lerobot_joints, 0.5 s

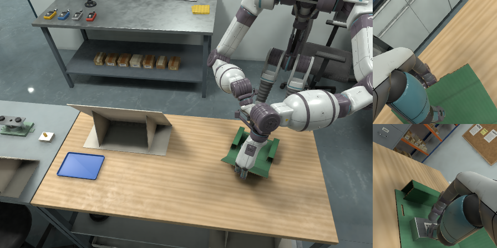R joints 24 23 -29 116 -142 57 155, 598 1 46, 34 15 -93, 47 83 30, 7, tips 21 44 153, 29 72 155, 6 71 154. L joints 84 20 -76 73 55 -79 53, 818 4 127, -27 0 -96, -96 -2 27, 31, tips 21 -33 153, 30 -84 155, 6 -84 154. Torso joints 546. Base. Camera 1416 73 1042, -57 -32 -76, -46 89 -3
{"right_j1.pos": 24.2, "right_j2.pos": 23.5, "right_j3.pos": -28.9, "right_j4.pos": 115.7, "right_j5.pos": -141.7, "right_j6.pos": 57.5, "right_j7.pos": 154.9, "right_grip.pos": 6, "right_thumb_x.pos": 21.3, "right_thumb_y.pos": 44.4, "right_thumb_z.pos": 153.1, "right_index_x.pos": 29.4, "right_index_y.pos": 71.5, "right_index_z.pos": 154.9, "right_middle_x.pos": 6.1, "right_middle_y.pos": 71.5, "right_middle_z.pos": 154.5, "left_j1.pos": 83.6, "left_j2.pos": 20.3, "left_j3.pos": -76.4, "left_j4.pos": 73.4, "left_j5.pos": 54.7, "left_j6.pos": -78.6, "left_j7.pos": 53.3, "left_grip.pos": 26, "left_thumb_x.pos": 21.3, "left_thumb_y.pos": -32.5, "left_thumb_z.pos": 153.4, "left_index_x.pos": 29.9, "left_index_y.pos": -84.2, "left_index_z.pos": 154.7, "left_middle_x.pos": 6.0, "left_middle_y.pos": -84.3, "left_middle_z.pos": 154.3, "t1.pos": 546.2, "forward.pos": 0.0, "left.pos": 0.0, "turn_left.pos": 0.0}

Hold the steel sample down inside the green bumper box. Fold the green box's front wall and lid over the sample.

{"right_j1.pos": 24.1, "right_j2.pos": 23.5, "right_j3.pos": -29.1, "right_j4.pos": 114.5, "right_j5.pos": -141.3, "right_j6.pos": 56.5, "right_j7.pos": 154.1, "right_grip.pos": 19, "right_thumb_x.pos": 23.1, "right_thumb_y.pos": 29.4, "right_thumb_z.pos": 156.1, "right_index_x.pos": 29.4, "right_index_y.pos": 71.8, "right_index_z.pos": 154.9, "right_middle_x.pos": 6.0, "right_middle_y.pos": 71.7, "right_middle_z.pos": 154.6, "left_j1.pos": 82.0, "left_j2.pos": 28.6, "left_j3.pos": -78.4, "left_j4.pos": 97.1, "left_j5.pos": 42.4, "left_j6.pos": -81.0, "left_j7.pos": 68.2, "left_grip.pos": 25, "left_thumb_x.pos": 21.1, "left_thumb_y.pos": -32.0, "left_thumb_z.pos": 153.8, "left_index_x.pos": 29.9, "left_index_y.pos": -83.8, "left_index_z.pos": 154.6, "left_middle_x.pos": 6.0, "left_middle_y.pos": -83.5, "left_middle_z.pos": 154.1, "t1.pos": 544.8, "forward.pos": 0.0, "left.pos": 0.0, "turn_left.pos": 0.0}
